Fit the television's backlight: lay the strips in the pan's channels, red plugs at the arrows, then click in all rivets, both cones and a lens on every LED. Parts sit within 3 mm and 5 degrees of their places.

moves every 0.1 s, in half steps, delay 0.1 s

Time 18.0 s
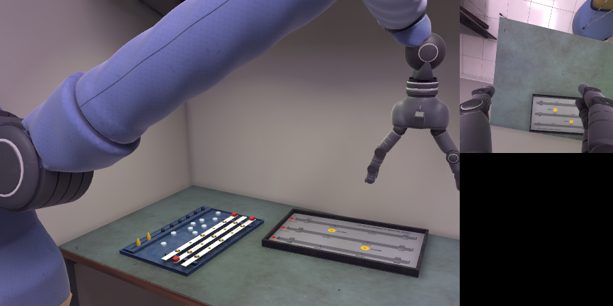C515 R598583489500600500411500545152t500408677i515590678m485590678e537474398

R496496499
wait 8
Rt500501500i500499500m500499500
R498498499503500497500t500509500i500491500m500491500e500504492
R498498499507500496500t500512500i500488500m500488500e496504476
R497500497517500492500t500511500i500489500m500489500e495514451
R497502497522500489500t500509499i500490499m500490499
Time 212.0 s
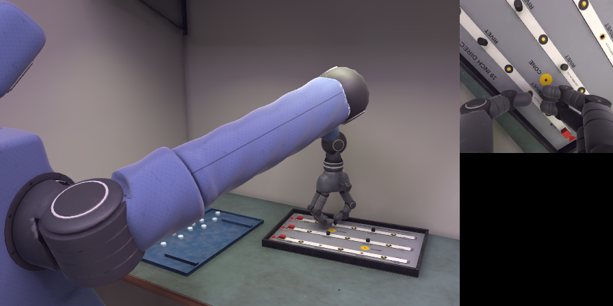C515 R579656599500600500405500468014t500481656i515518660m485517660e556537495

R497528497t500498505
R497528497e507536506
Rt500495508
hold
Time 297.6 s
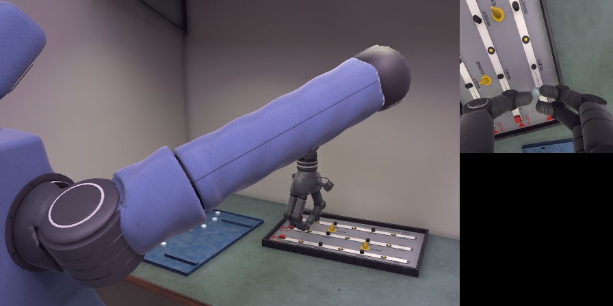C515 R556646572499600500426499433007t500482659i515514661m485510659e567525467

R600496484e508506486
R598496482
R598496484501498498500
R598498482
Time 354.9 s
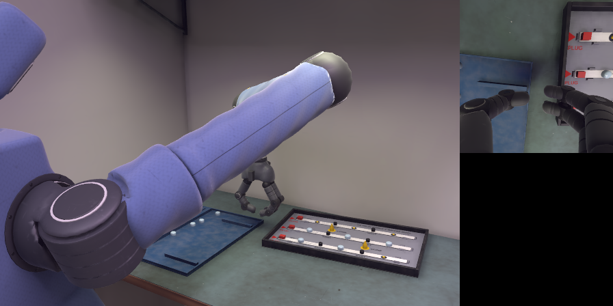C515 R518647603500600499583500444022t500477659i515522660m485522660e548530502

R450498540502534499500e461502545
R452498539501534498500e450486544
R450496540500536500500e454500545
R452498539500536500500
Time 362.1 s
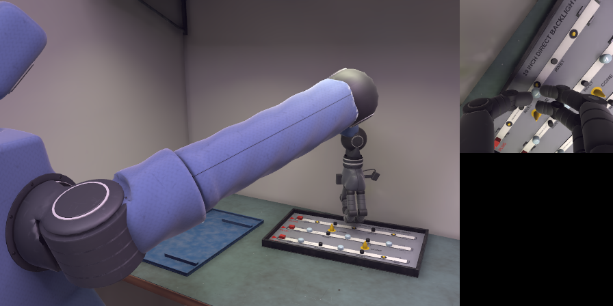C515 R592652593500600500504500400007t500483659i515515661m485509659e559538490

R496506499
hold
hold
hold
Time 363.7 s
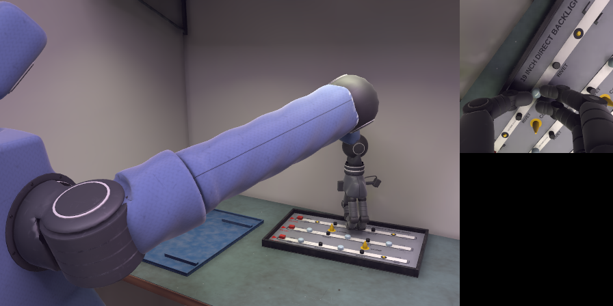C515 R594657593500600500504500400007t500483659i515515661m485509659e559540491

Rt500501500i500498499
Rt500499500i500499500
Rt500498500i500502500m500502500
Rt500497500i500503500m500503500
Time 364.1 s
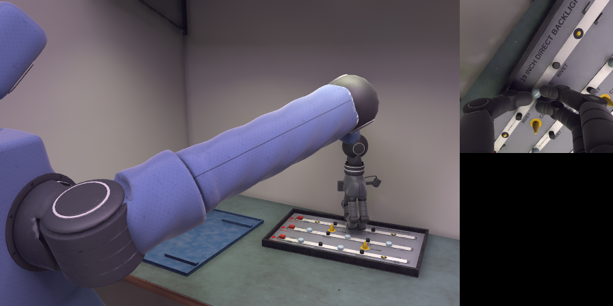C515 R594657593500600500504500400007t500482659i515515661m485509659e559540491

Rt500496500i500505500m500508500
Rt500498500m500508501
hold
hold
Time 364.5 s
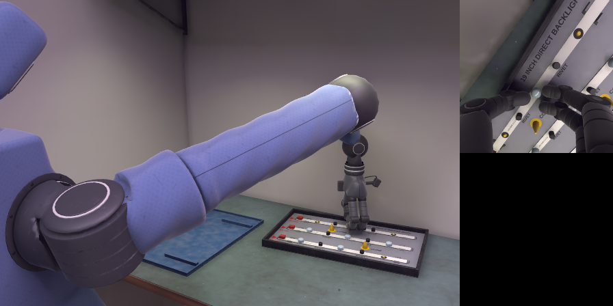C515 R594657593500600500504500400016t500479659i515519661m485516660e559540491

R497492497t500501500
R497482497m500501500
R500478492
R505486481
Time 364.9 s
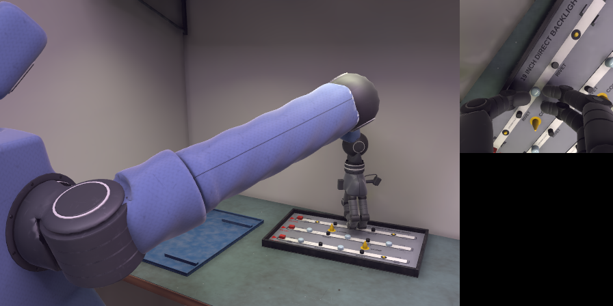C515 R594656593501600500504500400017t500479659i515519661m485518660e559539490

R506502479
R503518488
R501528498
R498530501
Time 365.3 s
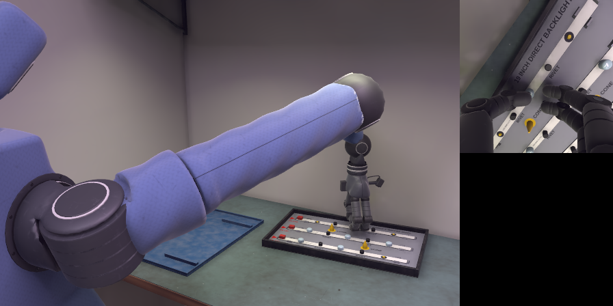C515 R595656590501600500504500400016t500481657i515519661m485519660e561539488

R498530499
R499526496t500496505
R500524494498500501500t500494507
R500522492t500493509
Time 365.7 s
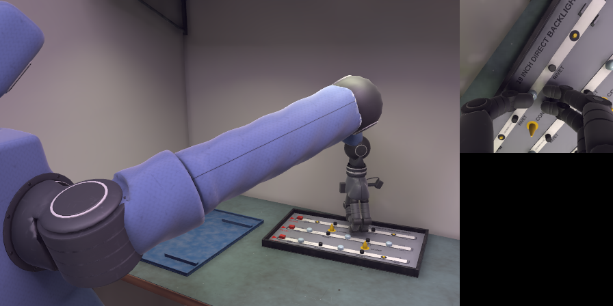C515 R595658591501600501504501400012t500484652i515519661m485519660e561541488

Rt500492510
R500514492t500487512i500502499m500503500
R500502492t500486513
R498484493t500485513
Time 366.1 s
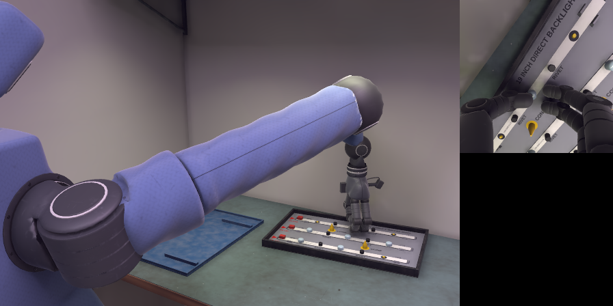C515 R595657591500600501504501400015t500482654i515520660m485520660e561541488

R497464497t500485511i500501500
R481454503498504499500t500488508
R454454508498510499500t500501499
R435462511498518499500t500508494
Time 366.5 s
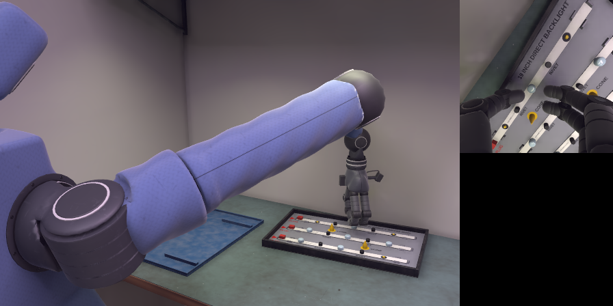C515 R593651591500600500502500400032t500467666i515521660m485522660e561537487

R428478513500528500500t500509493
R432490512500536500500
R443496511499538502500
R452498509499536502500t500501499e493510517
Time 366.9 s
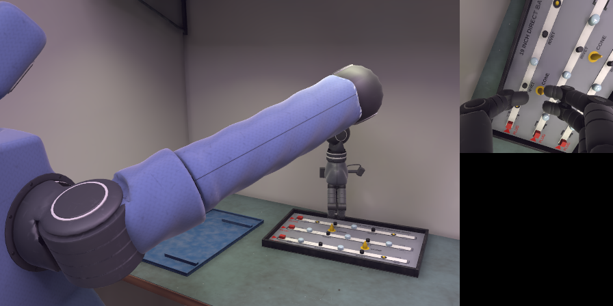C515 R578647594501600500479500402023t500476659i515521660m485522660e560535487

R456498509500536500500
R459494507500538500500
R461496506500536500500e494508515
R461498508500536500500e487494517
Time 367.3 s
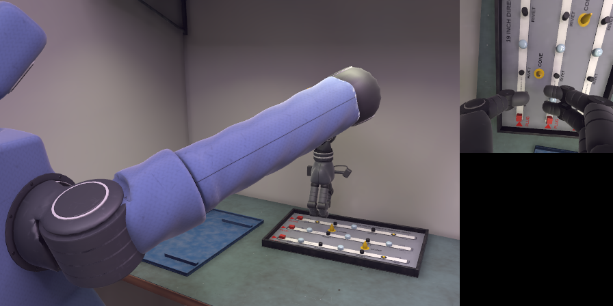C515 R570647596500600500452500412022t500477659i515521660m485522660e560536488

R461496508500536500500e487494517
R461496508500536500500e491506516
R461498506500536500500e496516515
R463498506500538500500e492506514
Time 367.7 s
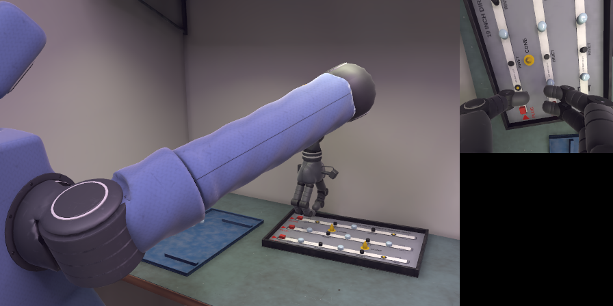C515 R561647598500600500430500429022t500477659i515521660m485522660e558534491

R461496508500538500500e485490517
R459494507500536500500e487496515
R461496506500536500500e492508514
R463500506500536500500e494514515
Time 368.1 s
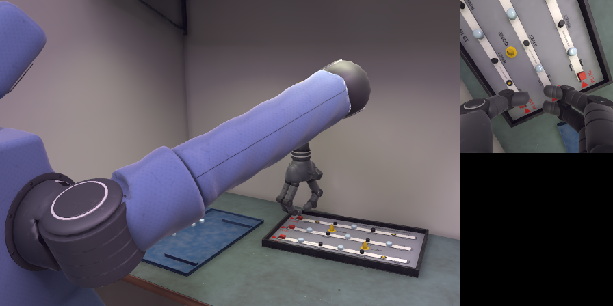C515 R553646600500600500413500452022t500477659i515521660m485522660e556533493

R461498508500536500500e487498517
R459496507500536500500e483488518
R461494508500536500500e487500517
R461496506500536500500e494514515
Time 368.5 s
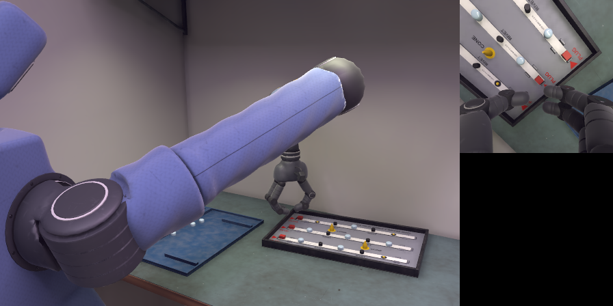C515 R545647602500600500403500478022t500477659i515521660m485522660e553532495

R461498506500536500500e496518513
R461498508500538500500e489506516
R461498508500538500500e483492518
R461496508500536500500e483492516
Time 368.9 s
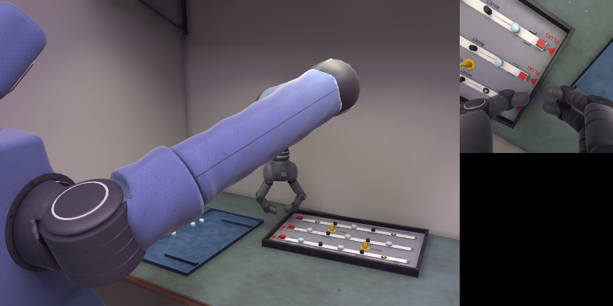C515 R537647604500600500400500506022t500477659i515521660m485522660e552533498

R461496506500536500500
R461498506500536500500
R462498508502536501500e487500515
R462498508502536501500e481488517
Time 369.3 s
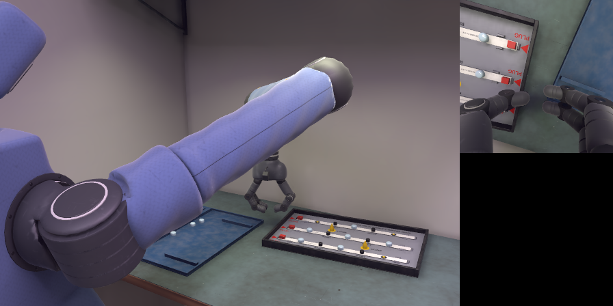C515 R528647606500600500406500534022t500477659i515521660m485522660e549532501

R461494506500538500500e484500519
R459496505500536500500e491514518
R461498508500536500500e491516518
R462498508500536500500e484504519
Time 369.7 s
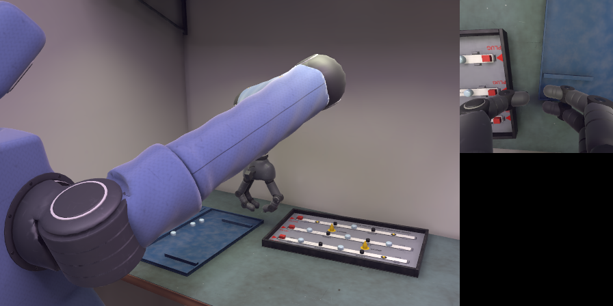C515 R520647608500600500419500559022t500477659i515521660m485522660e546530504

R461498508500536500500e479490517
R461496506500536500500e481496517
R461496506500538500500e486510519
R462496508500538500500e491516516
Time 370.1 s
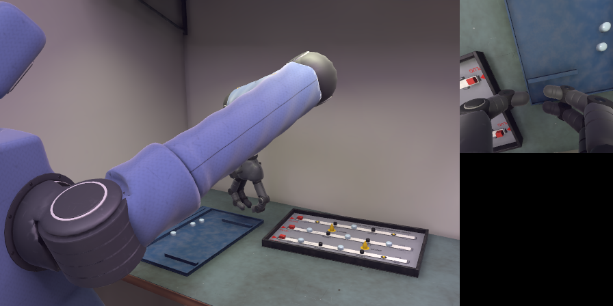C515 R512647610500600500439500579022t500477659i515521660m485522660e542529508

R461498508500536500500e486512519
R459498507500536500500e478494519
R459496507500536500500e476490518
R461496508502536501500e485504517
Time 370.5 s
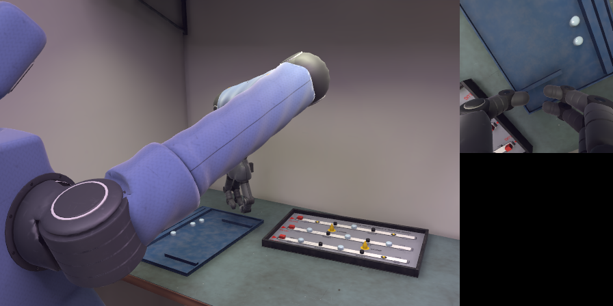C515 R504647612500600500464500593022t500477659i515521660m485522660e539529511

R463498506500536500500
R461498506500536500500
R459498507500536500500e478500519
R456498509500538500500e469488521
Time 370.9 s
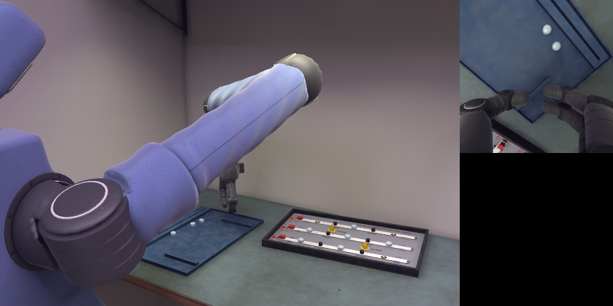C515 R497647613500600500488500599022t500477659i515521660m485522660e536530515

R452496509501538498500e473498522
R443502511501536498500e476516527
R434506515500534500500e473524532
R432514514500530500500e470528535
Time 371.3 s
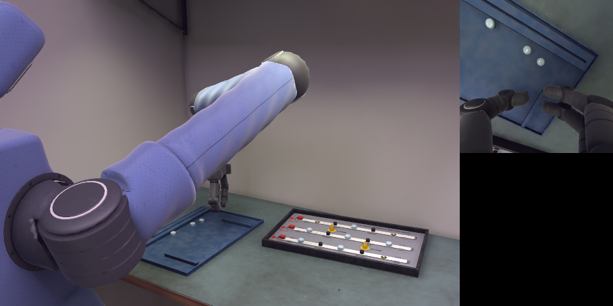C515 R484647616500600500519500598022t500477659i515521660m485522660e530529519

R439526512500520500500e473530532
R457532507502510501500
R481528503
R494518500
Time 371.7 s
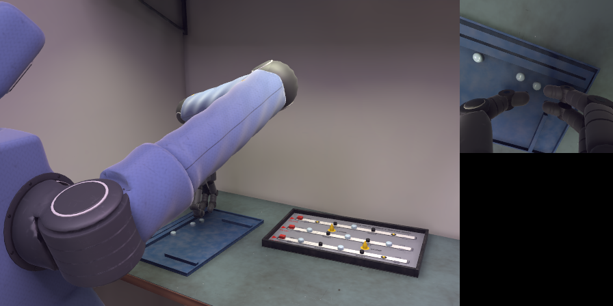C515 R474653618500600500532500595022t500477659i515521660m485522660e524534526

hold
hold
hold
R499498498
hold
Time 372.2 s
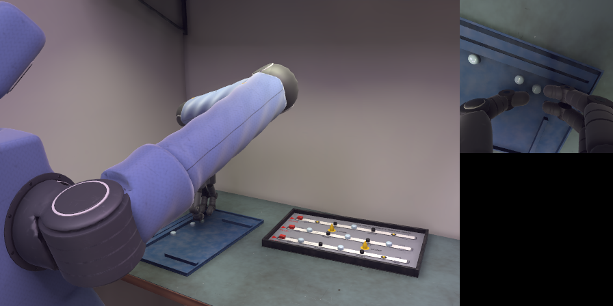C515 R473655619500600500532500595022t500477659i515521660m485522660e524536526

R498498499
hold
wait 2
R498504499
R498512499
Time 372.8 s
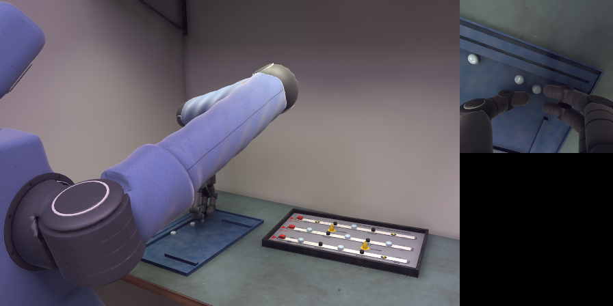C515 R474655619500600500532500595022t500477659i515521660m485522660e524536526

R498516499
R498514499
R498508499
hold
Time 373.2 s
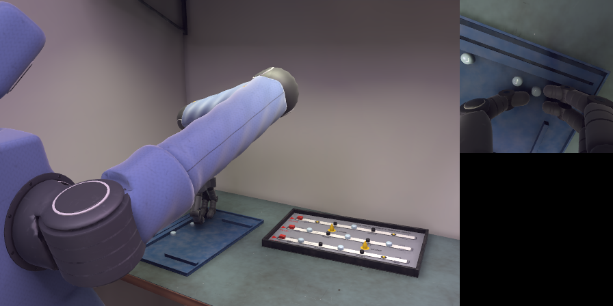C515 R474659619500600500532500595022t500477659i515521660m485522660e525539527

hold
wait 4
Rt500505500i500495500m500495500
hold
Rm500495500
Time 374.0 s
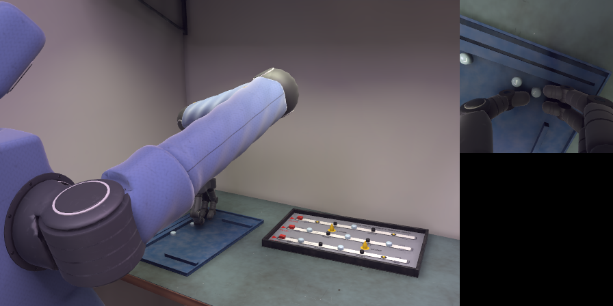C515 R474659619500600500532500595018t500479659i515519660m485520660e525539527

Rt500504500i500495500m500495500
Ri500495500m500495500
Rt500503500m500495500
Rt500499500i500500499m500495500
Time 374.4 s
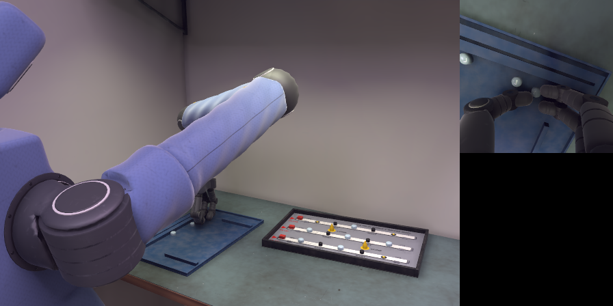C515 R474659619500600500532500595009t500483659i515515661m485514660e525539527

Ri500500499m500495500
Rm500495500
Rt500502499i500498500m500500499
Rt500503498m500501499
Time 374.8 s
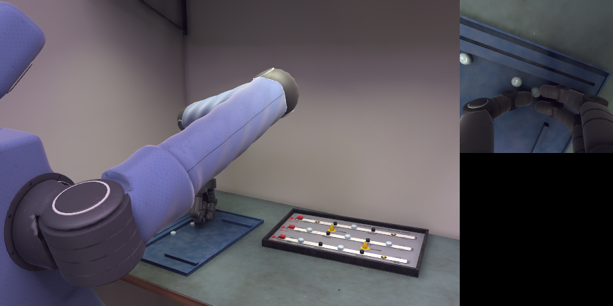C515 R474659619500600500532500595008t500482659i515515660m485509660e525539527

Rt500504499i500497500m500498500
Rt500502499i500499499m500498500
Ri500498499
hold
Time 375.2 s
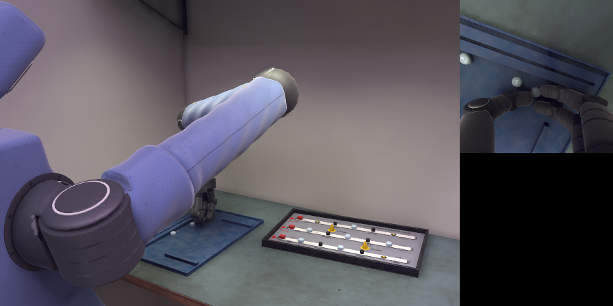C515 R474659619500600500532500595006t500483659i515515661m485508660e525539527

Rt500502499i500497499m500499500
R498490499
R498478499
R505464495
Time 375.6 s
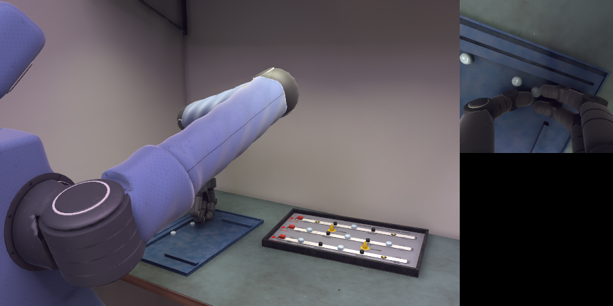C515 R474658619500600500532500595005t500483659i515515661m485507660e525539527

R521452491500498500500e506470485
R547450486500492500500
R576460480498484499500
R592474476498476499500
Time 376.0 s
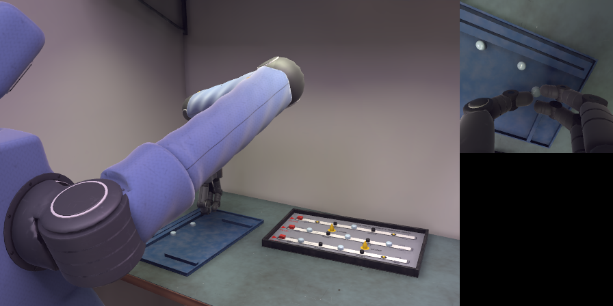C515 R479650617500600501530500596005t500483659i515515661m485507660e527532523

R591486478500470500500e540484459
R585490478500466500500e533484463
R576490480500464500500e527488470
R572496480500464500500e524492473
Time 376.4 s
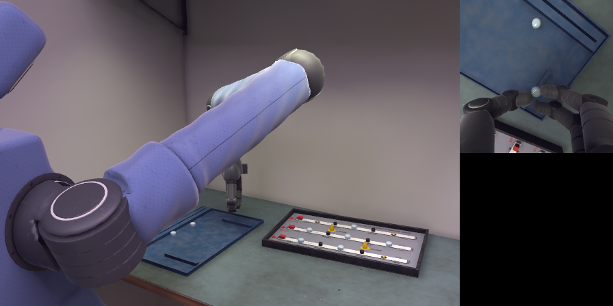C515 R502646611499600500504500600005t500483659i515515661m485507660e537528513

R569496482500464500500
R569498482501464498500
R567498481501464498500
R569496482498464499500
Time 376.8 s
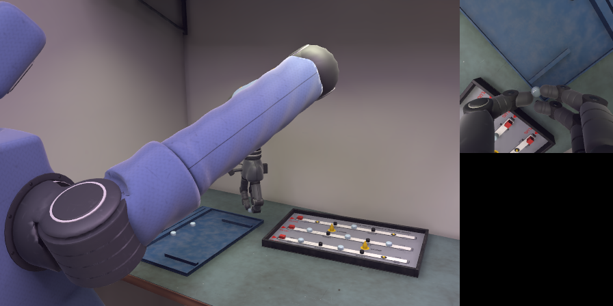C515 R518646607500600500477499597005t500483659i515515661m485507660e542525505

R569496482500464500500e514490481
R567498481500464500500e514492479
R570496480501464498500e522510479
R569496482501464498500e529524479
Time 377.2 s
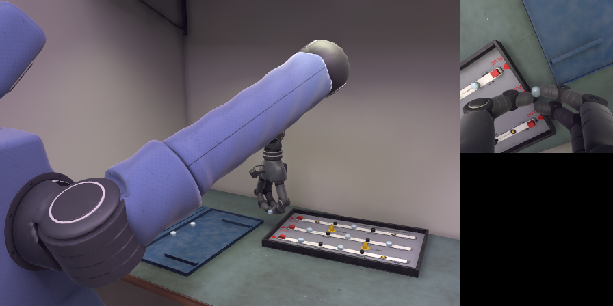C515 R533646603499600500450500587005t500483659i515515661m485507660e546523499

R569498482500464500500e522514481
R569498482500464500500e513502485
R569496482501464498500e519516484
R568494479501464498500e523524484
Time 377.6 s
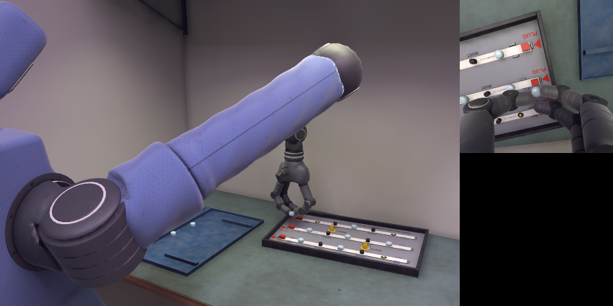C515 R548646600499600500431499572005t500483659i515515661m485507660e551524494

R570498480499464498500
R569498482500464500500
R567496483500464500500e515520492
R569494482501464498500e517524490
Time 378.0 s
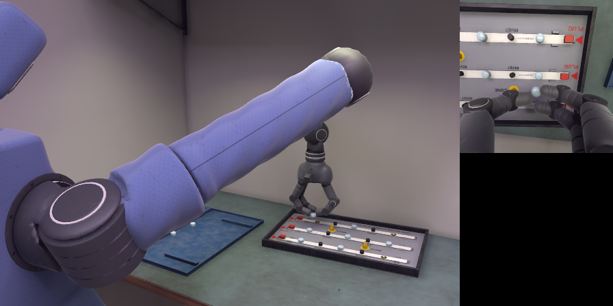C515 R565646595499600500412499548005t500483659i515515661m485507660e555526489

R570498480501464498500e510514494
R569498482501464498500
R569496482501464498500e508518500
R567494481500464500500e510526501
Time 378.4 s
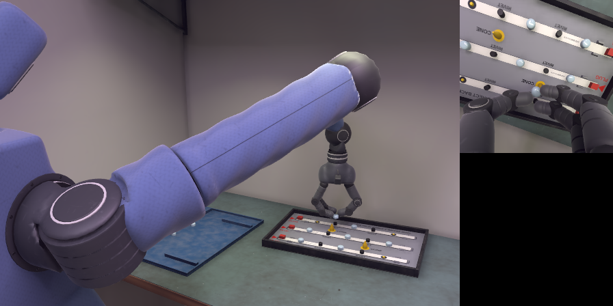C515 R582646591500600500402500521005t500483659i515515661m485507660e558528486

R570498480500464500500
R576496482501464498500e504522507
R581494479501464498500e506530510
R589500477501468498500
